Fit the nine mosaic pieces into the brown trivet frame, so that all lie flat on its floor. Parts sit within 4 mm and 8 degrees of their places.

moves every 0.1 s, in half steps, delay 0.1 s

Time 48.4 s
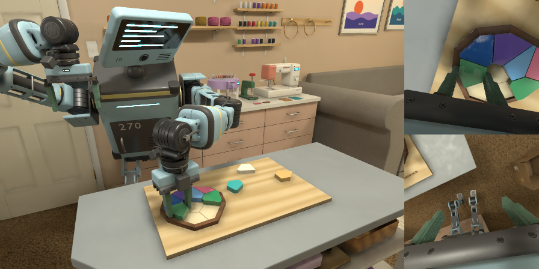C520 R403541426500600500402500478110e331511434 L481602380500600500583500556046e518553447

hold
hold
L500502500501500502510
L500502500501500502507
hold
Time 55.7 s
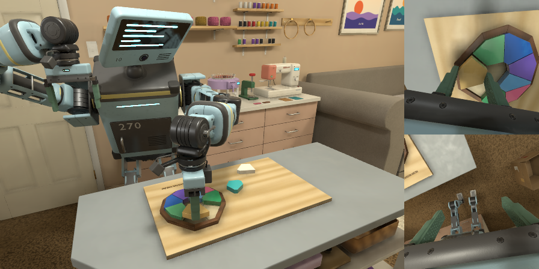C520 R403541426500600500402500478110e331511434 L493599376501600500489500599049e519551447

L499510503
L498510504
L498510501
L499508498
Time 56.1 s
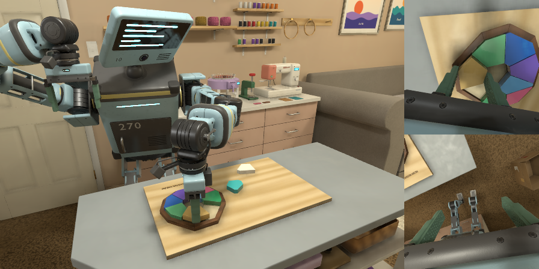C520 R403541426500600500402500478110e331511434 L493601376501600500489500599049e519552448

L500506496
L500504496
hold
hold
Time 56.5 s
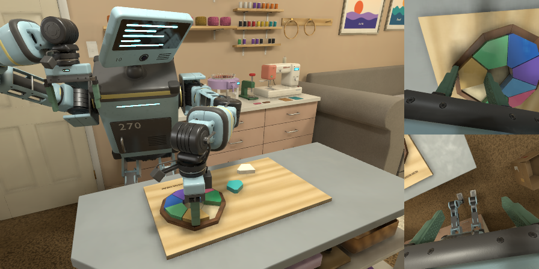C520 R403541426500600500402500478110e331511434 L493602376501600500489500599049e519553447

L500500500500500500510
L500500500500500500506
hold
L501486502
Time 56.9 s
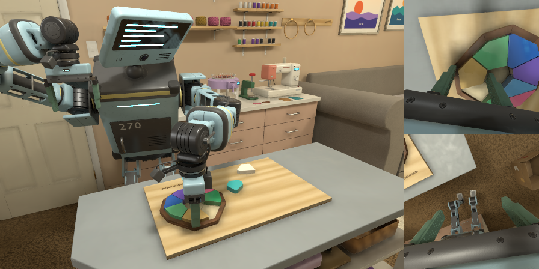C520 R403541426500600500402500478110e331511434 L493602376501600500489500599055e519553447

L505466508500500500503
L523456533e549480521
L548458564500500500504e592480544
L565468587
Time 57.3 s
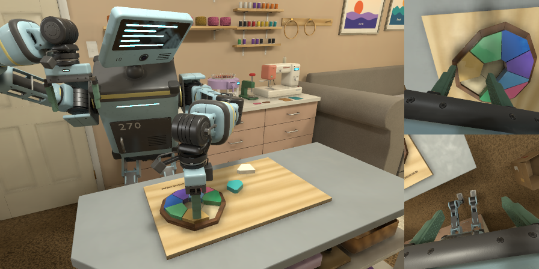C520 R403541426500600500402500478110e331511434 L496595381501600500489500599061e529549452

L570480595501502502503
L571486597
L570492600
L571498602
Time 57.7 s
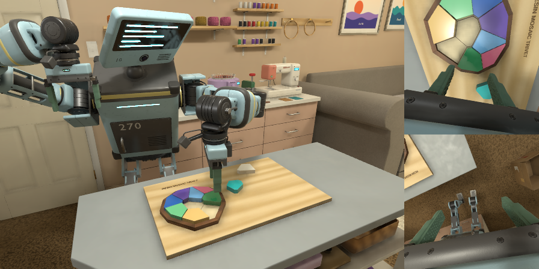C520 R403541426500600500402500478110e331512434 L511590401500600499490501599064e550550469

L573502600503502501500
L573504600e568500604
L570508600
L566516593
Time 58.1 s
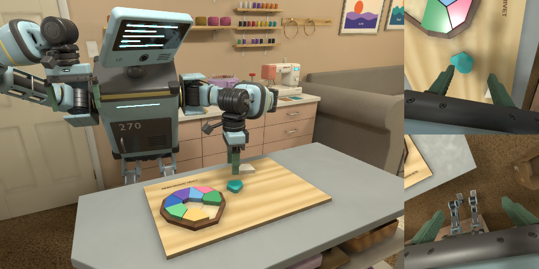C520 R403541426500600500402500478110e331511434 L526590423500600500491500600064e565551491

L558524584501502502500
L541526557
L523528533
L509520514502500499500
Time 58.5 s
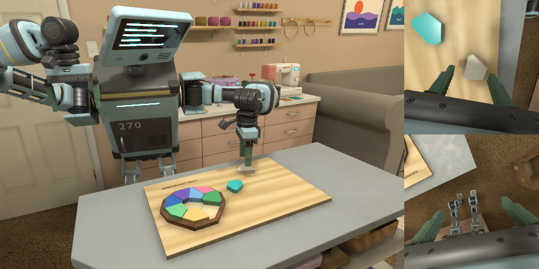C520 R403541426500600500402500478110e330511434 L536596439500600500492500600064e570552508

hold
hold
hold
L503510501
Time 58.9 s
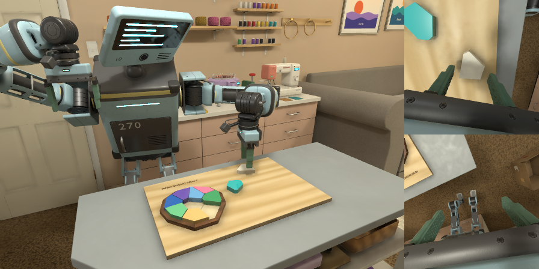C520 R403541426500600500402500478110e330511434 L537597440500600500492500600064e570553508

L503520501500500500493
L501522502
L500520500
L500516500
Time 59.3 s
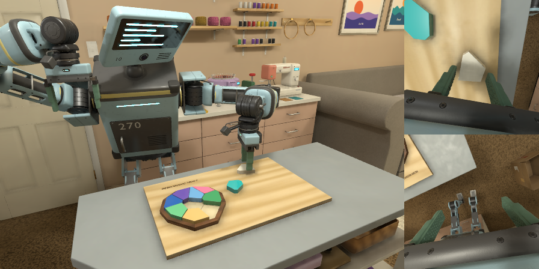C520 R403541426500600500402500478110e331511434 L537601440500600500492500600057e570554509

L500510500
L500506500
hold
hold
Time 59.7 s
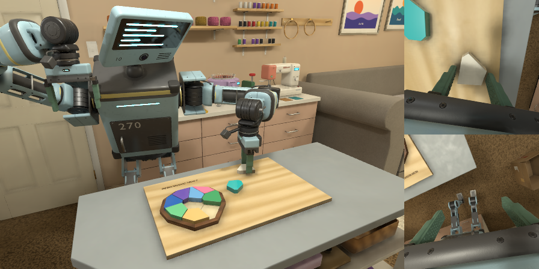C520 R403541426500600500402500478110e331511434 L537603440500600500491500600057e570554509

hold
L500500500500500500460
L500500500500500500460
L500500500500500500460
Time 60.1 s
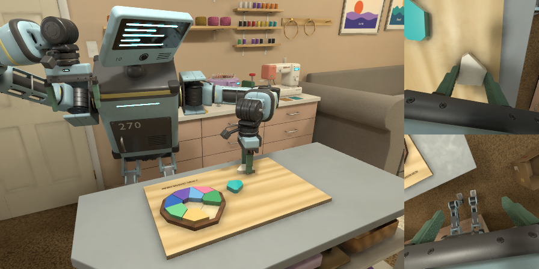C520 R403541426500600500402500478110e331511434 L537603440500600500491500600047e570554509

L500500500500500500490
L500488500500500500490
L499468498500500500490
L486452478500488500500
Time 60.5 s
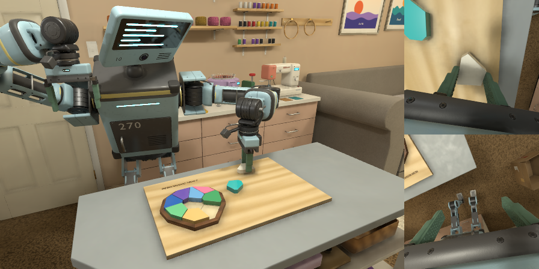C520 R403541426500600500402500478110e331511434 L537599440500600500490500600046e570554508

L465448444500468500500e481484432
L447456416500452500500e467482403
L437472400500444500500e453488388
L434486395500440500500e444492389
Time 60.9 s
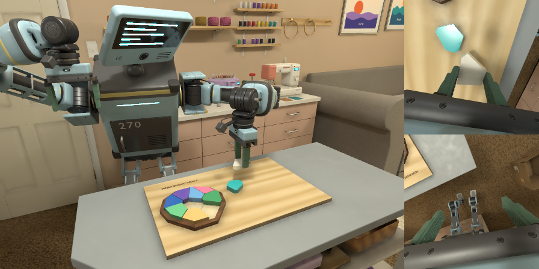C520 R403542426500600500402500478110e331511434 L527591424500600501460499592046e564551489

L433490394499438498500
L434496395499438498500
L433502394497438499500
L437512398497442499500
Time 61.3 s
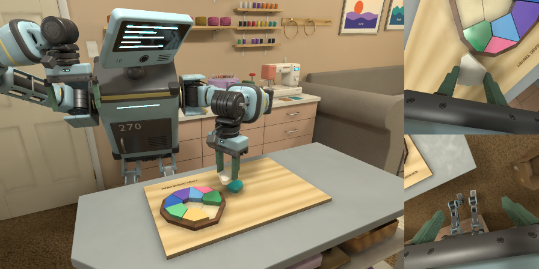C520 R403541426500600500402500478110e331512434 L513590400500600501423499564046e548549466

L442520404498446501500
L456526426497458499500
L473530458497474499500
L490526480498488501500
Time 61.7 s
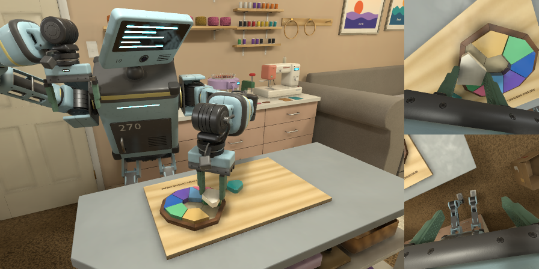C520 R403542426500600500402500478110e331512434 L503595384500600500407500537046e532551454

L498514494
hold
hold
hold
L500502500
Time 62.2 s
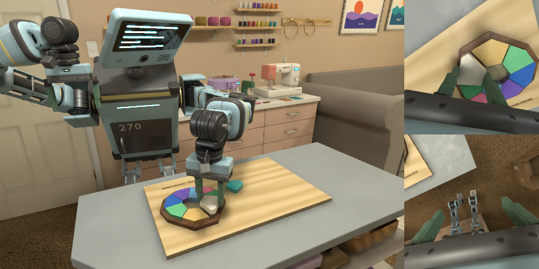C520 R403541426500600500402500478110e331512434 L503597383500600500407500536046e532552454

L500506500499498498500
L500508500
L500510500
L498510501
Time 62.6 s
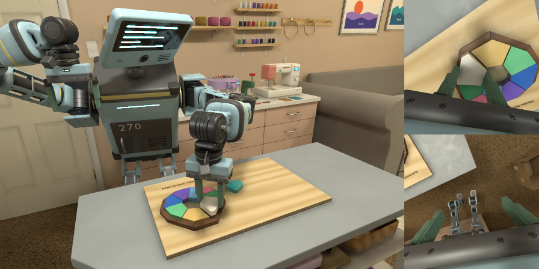C520 R403541426500600500402500478110e331512434 L503598383500600500406500535046e532553454

L497510502
L494508506
L496508505
L498508501
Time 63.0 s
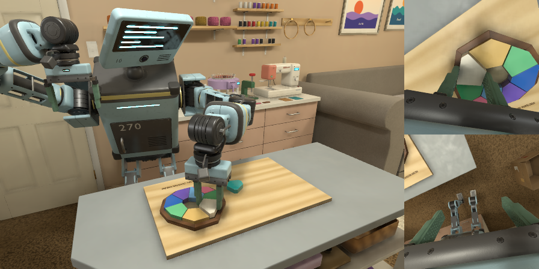C520 R403541426500600500402500478110e331512434 L502600384500600500406501535046e532554454

L501508497
L502506496
L503504498
L502502499
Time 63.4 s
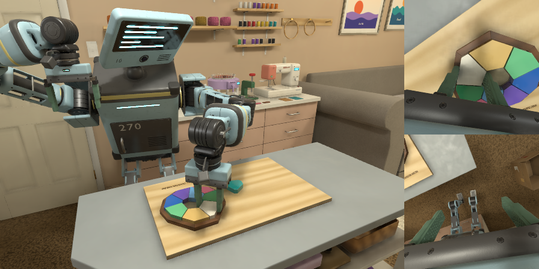C520 R403541426500600500402500478110e331512434 L503602384500600500406500535046e532554454

hold
hold
L500502500500500500510
L500502500500500500507
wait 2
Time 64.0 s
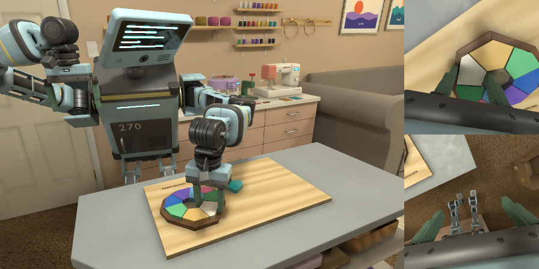C520 R403541426500600500402500478110e331512434 L503602384500600500406500535053e532555454

L500492500
L504476502500504500500
L510462512500516500509
L526462533500538500500
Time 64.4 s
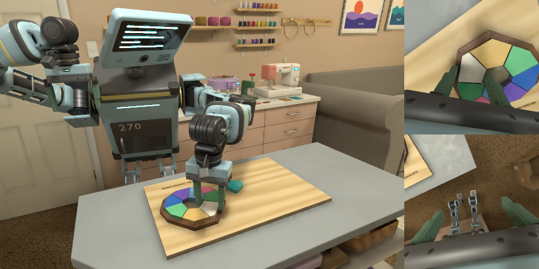C520 R403542426500600500402500478110e331512434 L504596386500600500410500543061e533553455

L540470553500558500517
L547480560500568500500e564494549
L548490562500570500500e564494552
L547498563503570501500e558500554
